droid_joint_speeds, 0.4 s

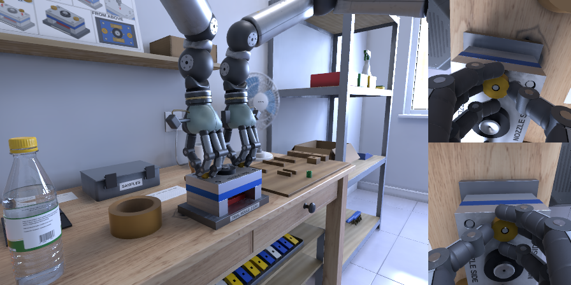R joints 110 5 -123 91 -58 22 -8, 517 -9 871, -6 0 -100, -100 -6 6, 21, tips 0 -15 143, 23 5 142, 0 24 148, -23 4 142. L joints 103 25 -114 99 -70 12 -14, 517 119 871, -6 -2 -100, 100 6 -6, 21, tips 0 16 143, 23 -5 142, 0 -23 147, -23 -5 142. Torso joints 695. Base. Camera 116 492 1017, 69 -70 -15, -71 -70 -2

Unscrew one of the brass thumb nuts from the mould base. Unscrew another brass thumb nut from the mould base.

[0.19, -0.20, -0.25, 0.06, 0.24, 0.09, -1.95, 0.95, 0.000, -0.018, 0.010, 0.000, 0.011, 0.005, 0.000, 0.015, 0.006, 0.000, 0.007, 0.006, -0.07, 0.15, 0.12, 0.10, 0.00, -0.12, 2.16, 0.94, 0.000, 0.009, 0.007, 0.000, -0.004, 0.003, 0.000, -0.004, 0.001, 0.000, -0.003, 0.003, -0.001, 0.000, 0.000, 0.000]
